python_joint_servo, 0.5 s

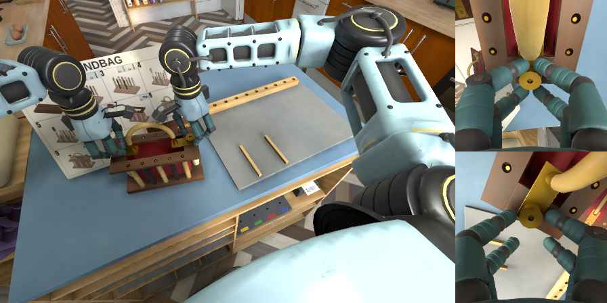R joints 101 41 -101 102 -83 85 -134, 473 -149 146, -1 0 -100, 97 23 -1, 31, tips 19 -24 131, 19 23 131, -19 23 131, -19 -23 131. L joints 105 16 -110 77 108 -78 38, 528 53 144, 0 0 -100, -95 31 -1, 3, tips 19 10 131, 19 -10 131, -19 -10 131, -19 10 131. Torso joints 746. Base. Head -31 54. Camera 118 -38 557, 51 -30 -81, -51 -86 0
right.servo_j([1.758, 0.719, -1.758, 1.772, -1.440, 1.480, -2.338])
right.gripper.move(0.031)
right.move_thumb(0.019, -0.024, 0.131)
right.move_index(0.019, 0.023, 0.131)
right.move_middle(-0.019, 0.023, 0.131)
right.move_ring(-0.019, -0.023, 0.131)
left.servo_j([1.838, 0.287, -1.920, 1.342, 1.884, -1.365, 0.661])
left.gripper.move(0.003)
left.move_thumb(0.019, 0.010, 0.131)
left.move_index(0.019, -0.010, 0.131)
left.move_middle(-0.019, -0.010, 0.131)
left.move_ring(-0.019, 0.010, 0.131)
torso.move(0.746)
base.move(0.000, 0.000, 0.000)
head.move(-0.535, 0.939)

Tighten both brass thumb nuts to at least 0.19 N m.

right.servo_j([1.758, 0.728, -1.761, 1.790, -1.450, 1.469, -2.296])
right.gripper.move(0.006)
right.move_thumb(0.019, -0.011, 0.130)
right.move_index(0.019, 0.012, 0.131)
right.move_middle(-0.019, 0.010, 0.131)
right.move_ring(-0.019, -0.010, 0.131)
left.servo_j([1.837, 0.286, -1.920, 1.340, 1.884, -1.365, 0.660])
left.move_index(0.019, -0.009, 0.131)
left.move_middle(-0.019, -0.009, 0.130)
